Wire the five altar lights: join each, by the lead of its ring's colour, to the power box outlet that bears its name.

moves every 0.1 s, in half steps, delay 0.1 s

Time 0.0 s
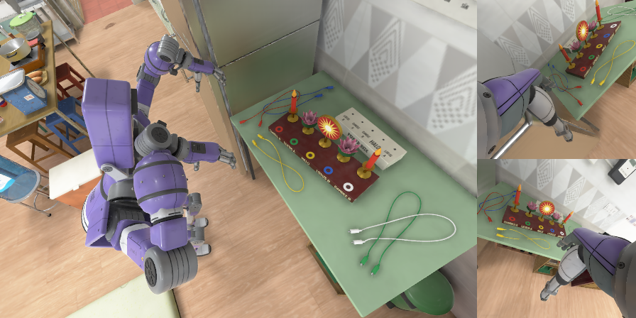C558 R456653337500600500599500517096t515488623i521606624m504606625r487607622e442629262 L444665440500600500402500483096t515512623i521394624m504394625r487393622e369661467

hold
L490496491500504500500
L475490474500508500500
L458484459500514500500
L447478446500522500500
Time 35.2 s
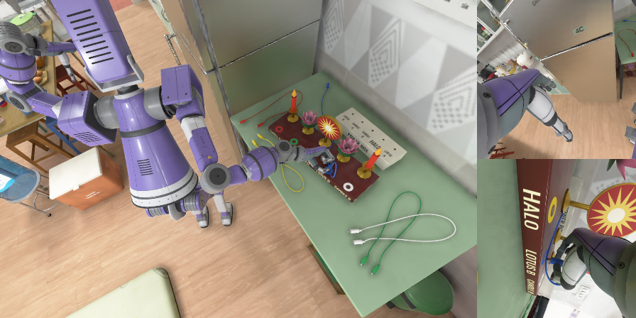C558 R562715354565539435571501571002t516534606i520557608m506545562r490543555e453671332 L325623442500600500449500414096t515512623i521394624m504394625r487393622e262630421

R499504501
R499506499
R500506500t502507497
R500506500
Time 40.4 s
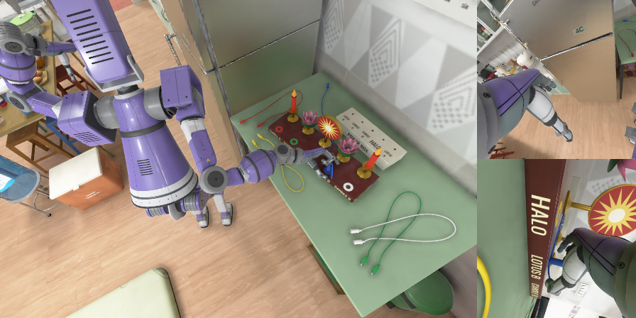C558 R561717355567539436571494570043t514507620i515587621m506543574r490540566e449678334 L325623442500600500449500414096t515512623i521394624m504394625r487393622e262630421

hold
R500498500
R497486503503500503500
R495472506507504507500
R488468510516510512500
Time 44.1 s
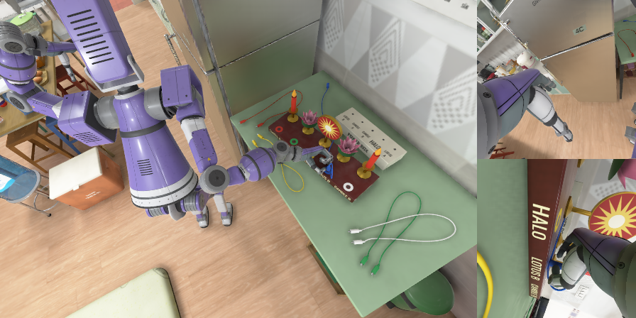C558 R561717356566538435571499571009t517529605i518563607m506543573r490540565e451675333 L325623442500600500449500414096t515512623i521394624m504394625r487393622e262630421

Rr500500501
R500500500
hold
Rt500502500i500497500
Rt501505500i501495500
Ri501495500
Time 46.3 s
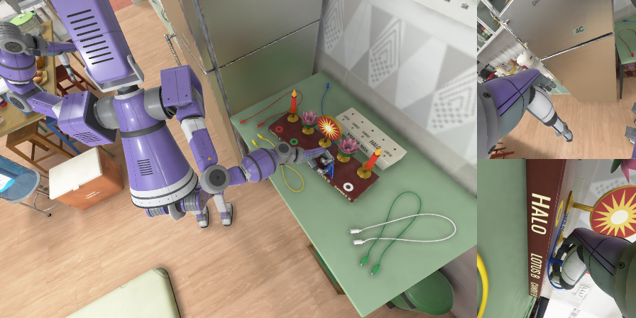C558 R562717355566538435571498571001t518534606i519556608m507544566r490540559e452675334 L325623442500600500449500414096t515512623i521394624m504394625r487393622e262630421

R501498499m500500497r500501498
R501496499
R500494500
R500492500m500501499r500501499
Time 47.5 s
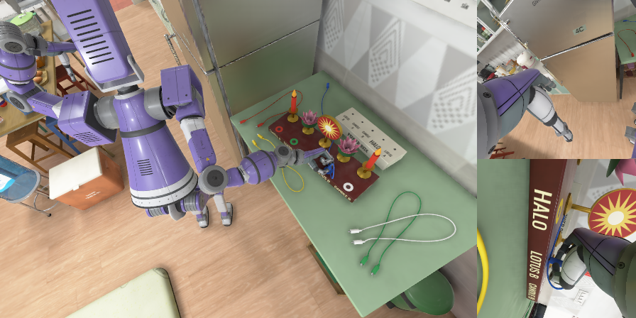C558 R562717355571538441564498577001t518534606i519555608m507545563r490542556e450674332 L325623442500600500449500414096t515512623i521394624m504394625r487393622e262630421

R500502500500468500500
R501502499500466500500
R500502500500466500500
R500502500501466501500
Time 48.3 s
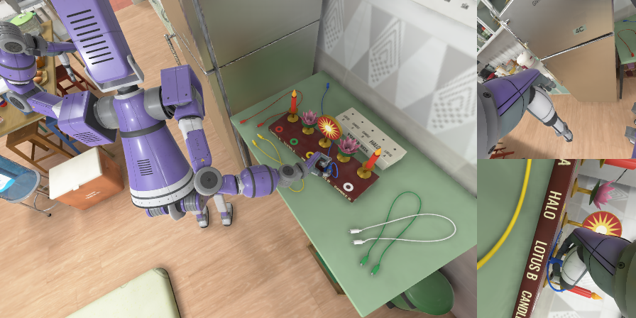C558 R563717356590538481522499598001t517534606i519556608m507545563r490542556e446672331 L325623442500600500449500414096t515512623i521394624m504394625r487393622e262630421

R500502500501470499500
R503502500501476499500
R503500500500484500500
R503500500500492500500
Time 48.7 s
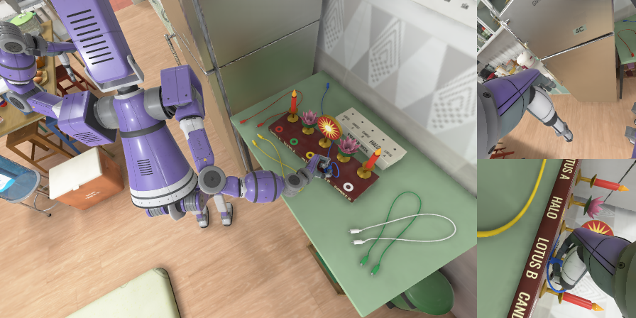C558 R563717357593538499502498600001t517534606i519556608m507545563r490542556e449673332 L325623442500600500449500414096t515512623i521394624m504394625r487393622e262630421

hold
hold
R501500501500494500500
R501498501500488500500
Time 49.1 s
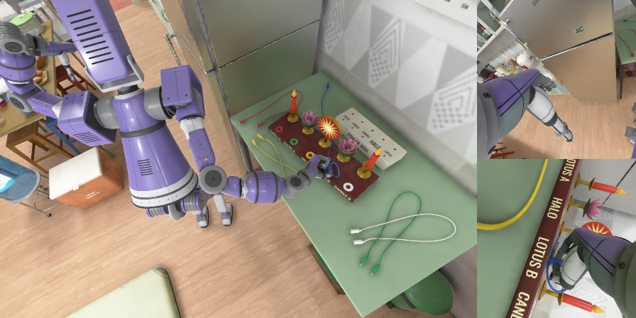C558 R563717357592538501500498600001t517534606i519556608m507545563r490542556e450673332 L325623442500600500449500414096t515512623i521394624m504394625r487393622e262630421

R503496500500486500500
R503494500500486500500
R503494500500486500500
R503494500500486500500
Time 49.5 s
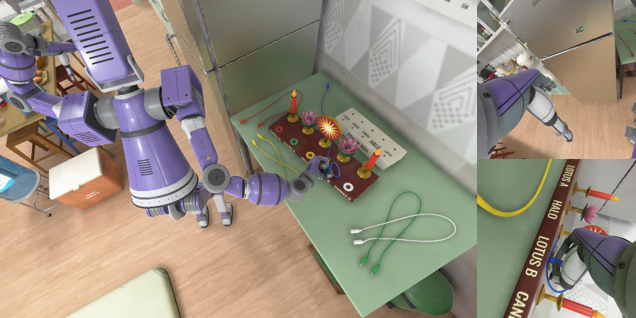C558 R563717357592538510489498599001t518534606i519556608m507545563r490542556e453672333 L325623442500600500449500414096t515512623i521394624m504394625r487393622e262630421

R503496500500488500500
R501496501500490500500
hold
R501496501
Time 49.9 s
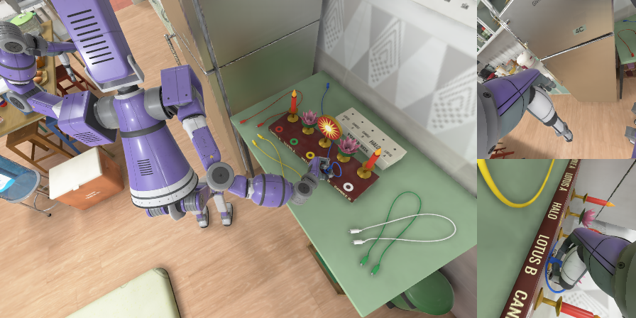C558 R563716357591538518481498598001t519534606i519555608m507545563r490542556e457672334 L325623442500600500449500414096t515512623i521394624m504394625r487393622e262630421

hold
hold
R501494501500496500500
R501492501500492500500
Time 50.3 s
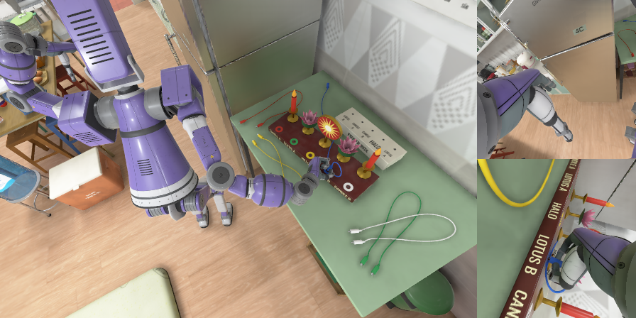C558 R563716357591538518481498598001t519534606i519555608m507545563r490542556e457672334 L325623442500600500449500414096t515512623i521394624m504394625r487393622e262630421

R501490501500490500500
R500494500500490500500
R500496497500490500500
R501494499500490500500
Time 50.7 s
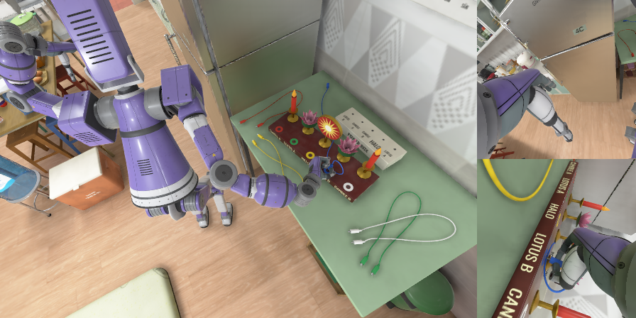C558 R563715358589538525474498597001t518534606i519556608m507545563r490542556e460671335 L325623442500600500449500414096t515512623i521394624m504394625r487393622e262630421

R500488500500492500500
R499486499500492500500
R500486500500492500500
R500486500500494500500
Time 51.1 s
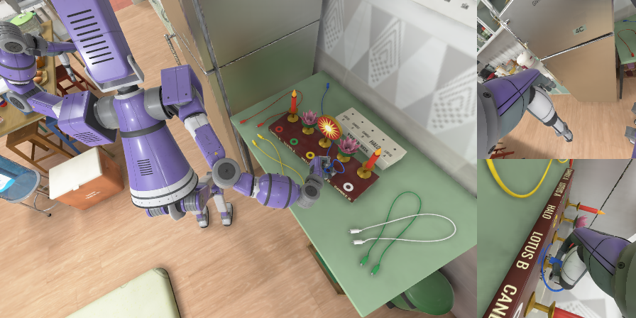C558 R563712358587538531468498595001t518534606i519556608m507545563r490542556e463669335 L325623442500600500449500414096t515512623i521394624m504394625r487393622e262630421

R500486500
R500488500
hold
hold
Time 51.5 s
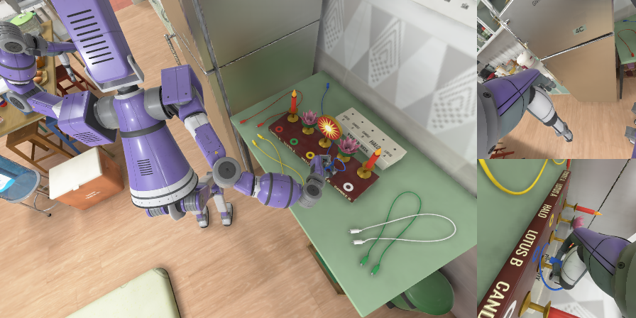C558 R563710358587538532466498594001t518534606i519556608m507545563r490542556e464667335 L325623442500600500449500414096t515512623i521394624m504394625r487393622e262630421

hold
R499508501503500494500
R497516503502500489500
R499520504
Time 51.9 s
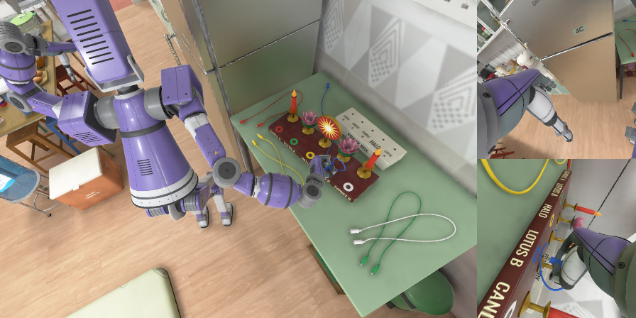C558 R563710358587537532466498594001t518534606i519556608m507545563r490542556e464668335 L325623442500600500449500414096t515512623i521394624m504394625r487393622e262630421

R499518504
R500516503
R500512500
R500508500
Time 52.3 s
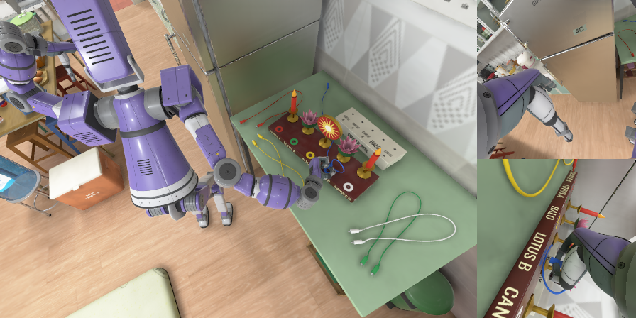C558 R563714359588533533466499594001t518534606i519556608m507545563r490542556e463672337 L325623442500600500449500414096t515512623i521394624m504394625r487393622e262630421

R500508500
R500508500
R500506500
R500506500
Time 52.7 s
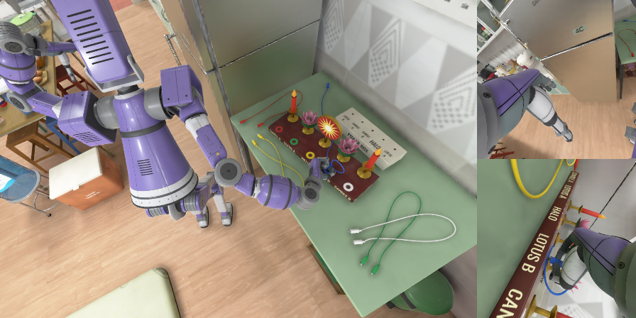C558 R563715359588533533466499594001t518534606i519556608m507545563r490542556e464672337 L325623442500600500449500414096t515512623i521394624m504394625r487393622e262630421

R500508500
R499510499501500501500
R500512497
R500514497
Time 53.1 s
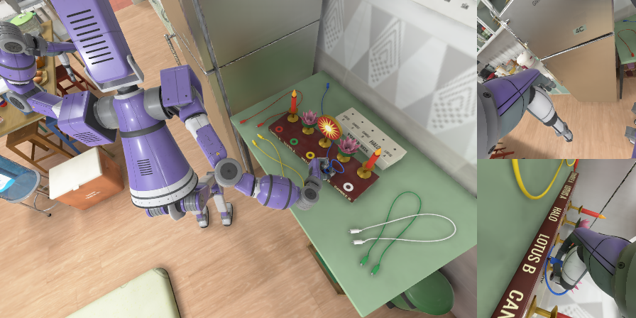C558 R562716359588533533466498594001t517534606i519556608m507545563r490542556e464673338 L325623442500600500449500414096t515512623i521394624m504394625r487393622e262630421

hold
Rt502512493r500501500
R500514497
hold
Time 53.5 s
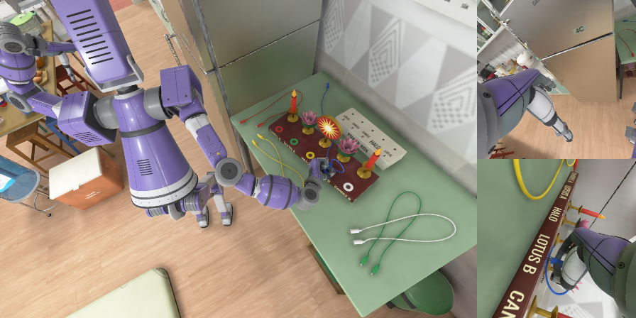C558 R562716359588533533465498594001t516534606i519556608m507545563r490543556e464673338 L324624442500600500449500414096t515512623i521394624m504394625r487393622e262630421

hold
R501508499
R501504499
R501498499
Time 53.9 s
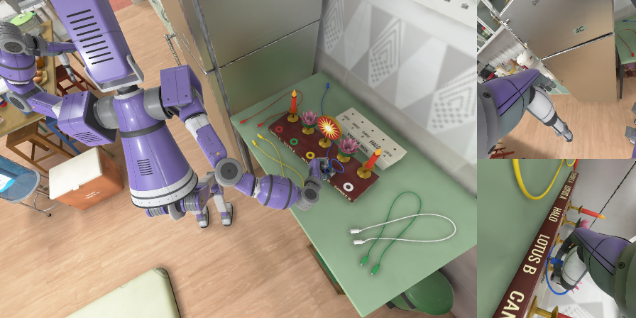C558 R562716359588533533466498594001t516534606i519556608m507545563r490543556e464673338 L324624442500600500449500414096t515512623i521394624m504394625r487393622e262630421

R501494499499500499500
R501494499
R500492497
R497494494
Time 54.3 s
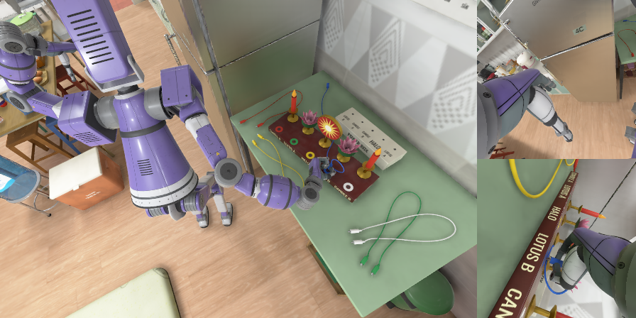C558 R563715359588533533466499594001t517534606i519556608m507545563r490543556e464672337 L325623442500600500449500414096t515512623i521394624m504394625r487393622e262630421

R497498492
R498502493
R500504497
R499504501
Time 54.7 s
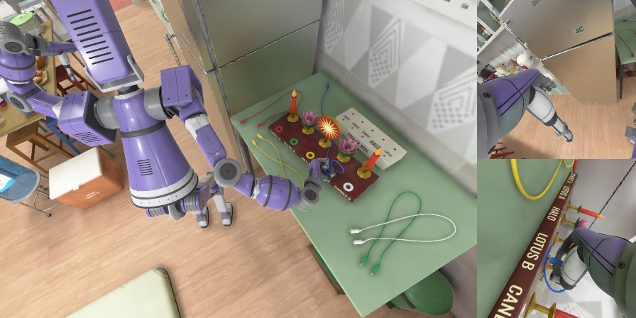C558 R562715357588533533466499594001t517534606i519556608m507545563r490543556e464672337 L325623442500600500449500414096t515512623i521394624m504394625r487393622e262630421

R499506501
R500506500
R500506500
R500506500
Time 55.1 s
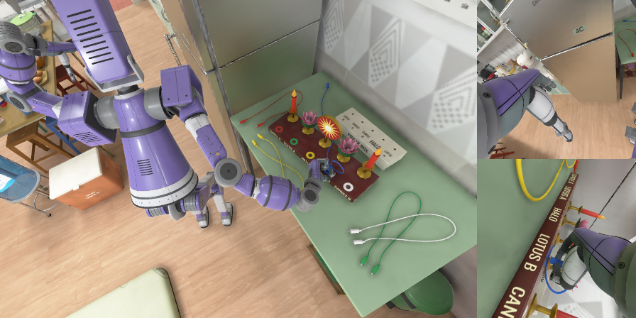C558 R562716358588533533466499594001t517534606i519556608m507545563r490543556e464672337 L325623442500600500449500414096t515512623i521394624m504394625r487393622e262630421

R500506500
R500508500501500501500
R499508499
R500508497
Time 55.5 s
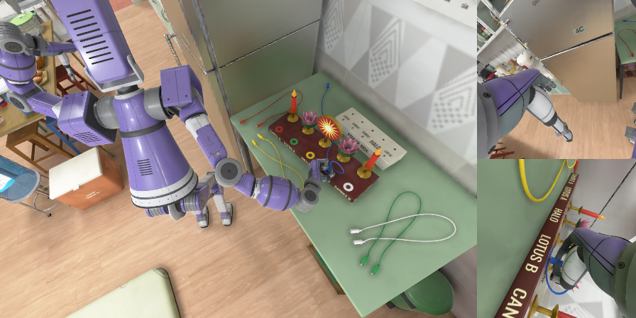C558 R562716358588533533465498594001t517534606i519556608m507545563r490543556e464673338 L325623442500600500449500414096t515512623i521394624m504394625r487393622e262630421

R500508497t503512493
hold
hold
R500510497
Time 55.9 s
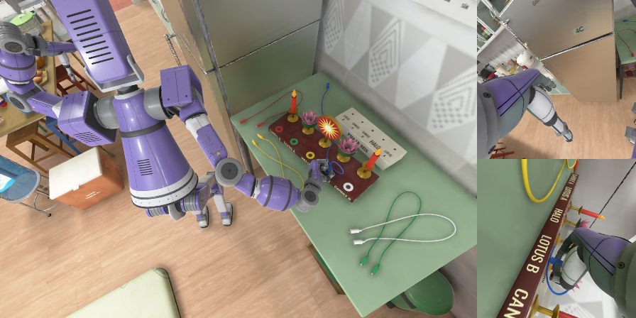C558 R562717358588533533465498594001t517534606i519556608m507545563r490543556e464673338 L325623442500600500449500414096t515512623i521394624m504394625r487393622e262630421

R500512497501500501500
R500512500
R500514500
R501514499499500501500
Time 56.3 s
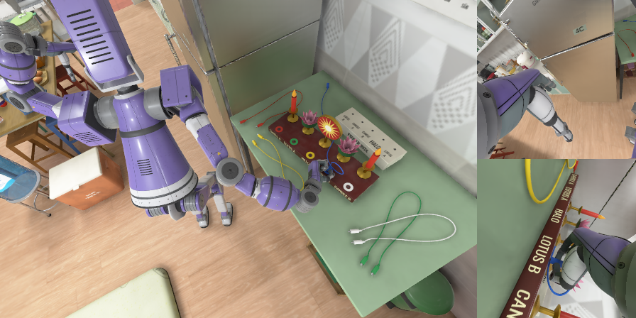C558 R562717358588533534465497594001t517534606i519556608m507545563r490543556e465674338 L325623442500600500449500414096t515512623i521394624m504394625r487393622e262630421

R501514499
R501514499497502503500
R501516499
R501516499497500506500
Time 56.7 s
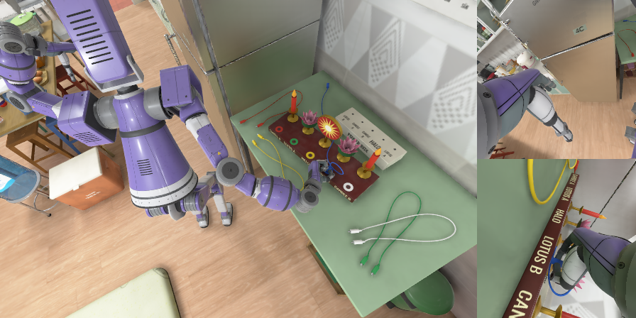C558 R562718358588534533466497594001t517534606i519556608m507545563r490543556e465674339 L324623442501600500449500414096t515512623i521394624m504394625r487393622e262630421

R503518500
R503518500497500503500
hold
hold
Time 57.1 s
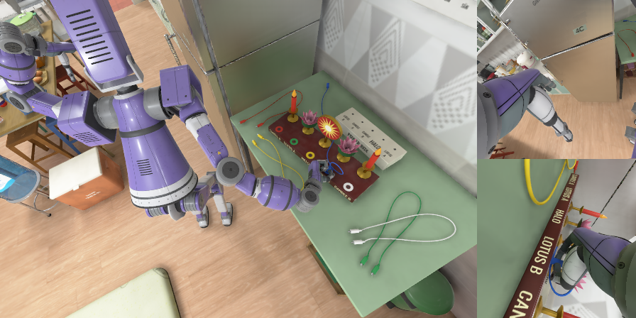C558 R562718358587536533466497594001t516534606i519556608m507545563r490543556e466673339 L324624442501600500449500414096t515512623i521394624m504394625r487393622e262630421

R503512500
R503506500497500500500
R503502500496500499500t503513493
R501498501
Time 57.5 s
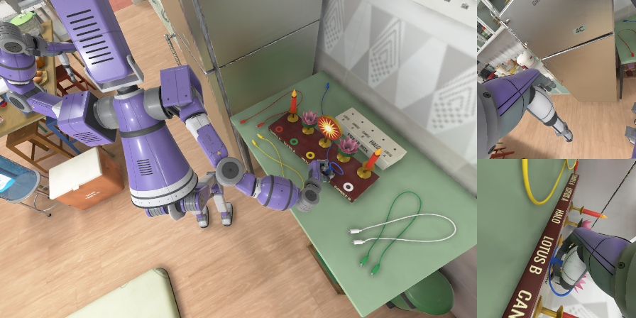C558 R562718358587536533466498594001t517534606i519556608m507545563r490543556e465672338 L324623442500600500449500414096t515512623i521394624m504394625r487393622e262630421

R501498501
R503496500499500499500
hold
hold
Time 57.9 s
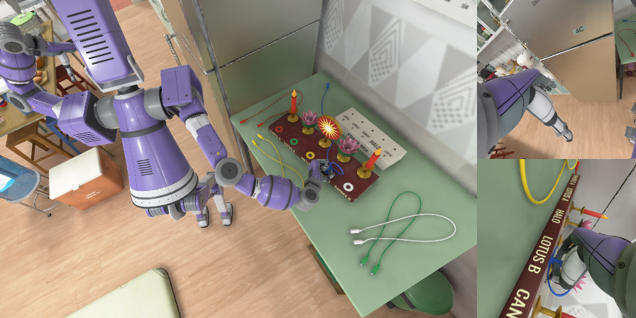C558 R562718358587536532466500594001t519534606i519556608m507545563r490543556e464672337 L325623442500600500449500414096t515512623i521394624m504394625r487393622e262630421

hold
Rt500507496i502492495
Rt499500500i500499500
Rt500499500i500501500
Rt500498500i499501500
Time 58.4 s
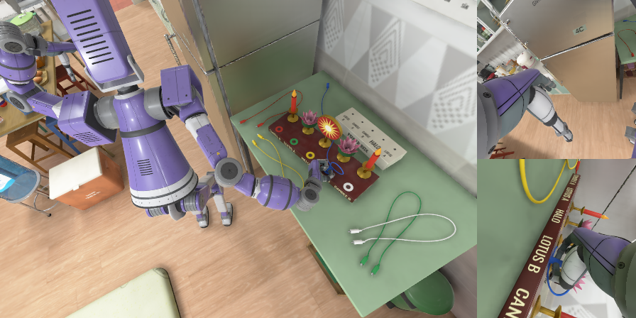C558 R562717358588536532466500594002t519533607i519557609m507545563r490543556e464672337 L325623442500600500449500414096t515512623i521394624m504394625r487393622e262630421

Rt500497499i500501499
Rt500497500i500502500
Rt499491500i499511499m500499504r500498504
Rt498490501i498515499m500498507r500499505
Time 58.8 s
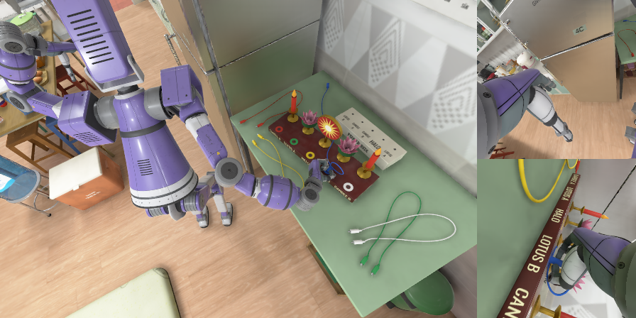C558 R562717358588536532466500594007t519530606i519559608m507545563r490543556e464672337 L325623442500600500449500414096t515512623i521394624m504394625r487393622e262630421

Rt498494500i498510499m500499509r500499505
Rt499499500r500499505
Rm500501505r500499505
Ri500499500r500499504
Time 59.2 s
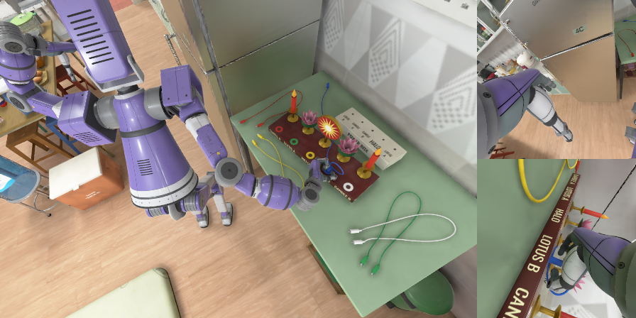C558 R562717358588536532466500594020t517523606i517571607m507543572r490541563e464672337 L325623442500600500449500414096t515512623i521394624m504394625r487393622e262630421

hold
hold
R494500500500502500500e487506496
R484498499500506500500e468506487
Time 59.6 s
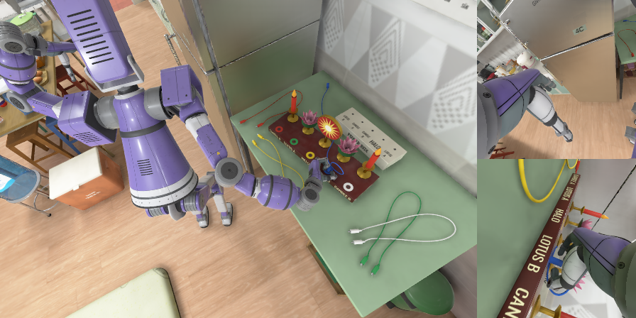C558 R562717358588536532466500594019t517523606i517570607m507544574r490541566e464672337 L325623442500600500449500414096t515512623i521394624m504394625r487393622e262630421

R477494498500516500500e444500476
R476488500500526500500e429498471
R479484505500532500500e427496474
R485482508500536500500e432494479
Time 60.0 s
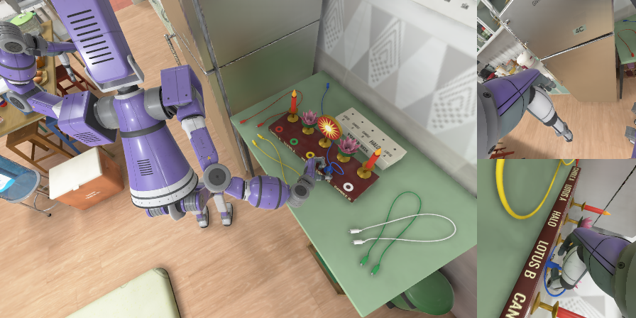C558 R558716357591536519479500598019t517523606i517570607m507544574r490541566e454672333 L325623442500600500449500414096t515512623i521394624m504394625r487393622e262630421

R489482509500538500500
R492484512501538501500
R493484510500538500500
R495482509500538500500
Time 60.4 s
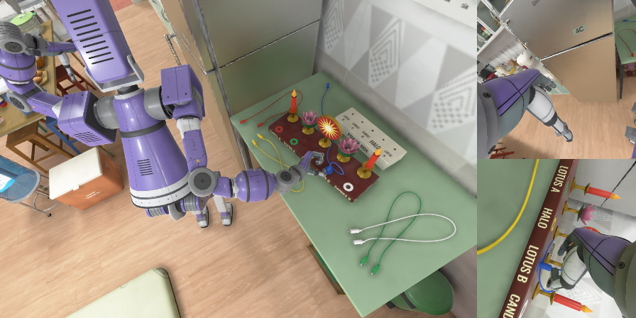C558 R556712358593537494507500600019t517523606i517570607m507544574r490541566e442670329 L325623442500600500449500414096t515512623i521394624m504394625r487393622e262630421

R496482510500538500500
R496484510500538500500
R495482512500538500500e508476494
R495482512500538500500e515484498
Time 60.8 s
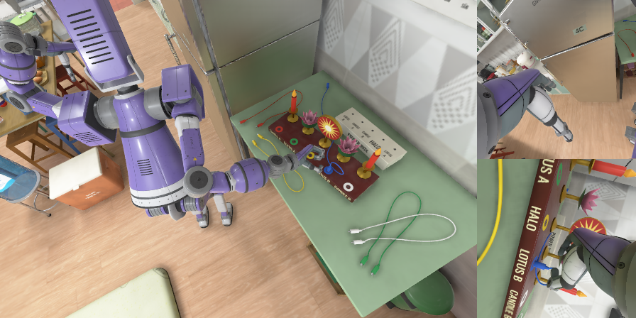C558 R555708360587537468534500594019t517523606i517570607m507544574r490541566e440664327 L325623442500600500449500414096t515512623i521394624m504394625r487393622e262630421

R496482510500536500500e521490500
R496480510499534499500e527492503
R495482509499530499500e527492503
R496484510500524500500e523500505
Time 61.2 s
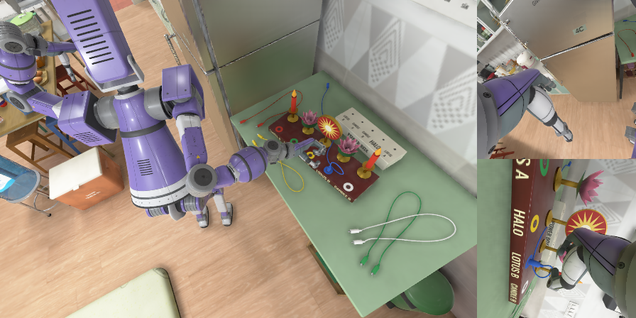C558 R553704361577537448556500583019t517523606i517570607m507544574r490541566e444661327 L325623442500600500449500414096t515512623i521394624m504394625r487393622e262630421

R496488507500516500500e517502505
Re507498501
R499500499500502500500
hold
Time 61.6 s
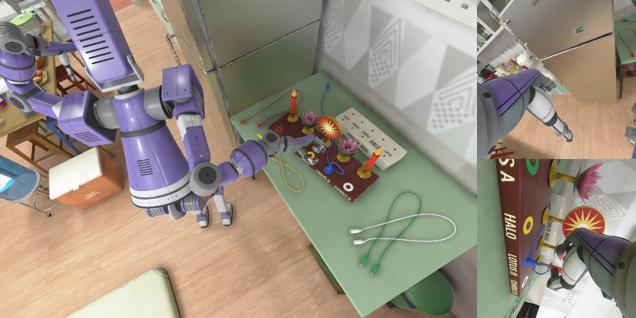C558 R552702362572536440564500577019t517523606i517570607m507544574r490541566e448660327 L325623442500600500449500414096t515512623i521394624m504394625r487393622e262630421

hold
R503490500499508501500t500503500i500498500
R504480501497516500500t500504499i501496499m500500499
R505470507499526501500t500501500i500498500m499500500
R502462510499532504500t500501499i500498499
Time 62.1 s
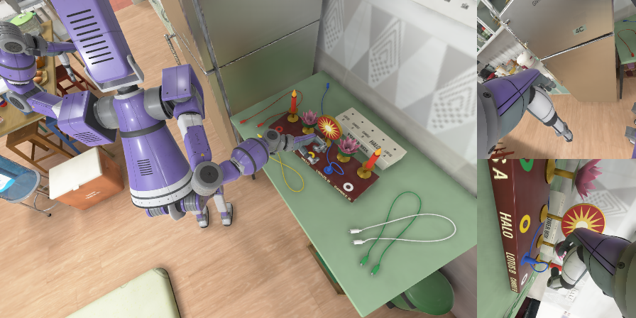C558 R553700362568536436568500573016t517525606i517569607m507544574r490541566e450660327 L325623442500600500449500414096t515512623i521394624m504394625r487393622e262630421

R495456517503532511500t500507498i501493498m500500498r500500498
R487456526509528517500t500501500i500500501m500500501r500499500e547494516
R478464534515518522500t501505499i501495499m500500499r500500499e532508516
R471474538521508527500t500498501i499503501m500500502r500500501e519504509
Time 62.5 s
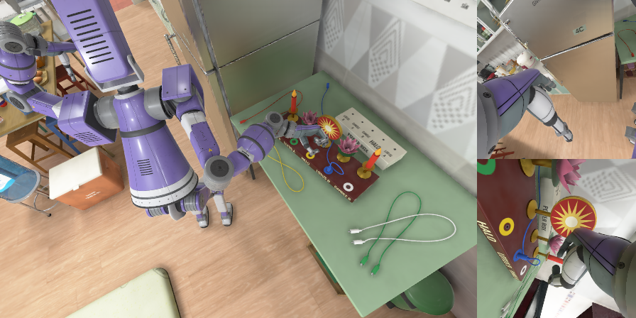C558 R551692365550543425582504557009t517530605i518564606m506544573r490541565e460658330 L325623442500600500449500414096t515512623i521394624m504394625r487393622e262630421

R468484538524498527500r500500501
R468492538527490524500
R469498537527486524500i500501501
R468502535525484523500
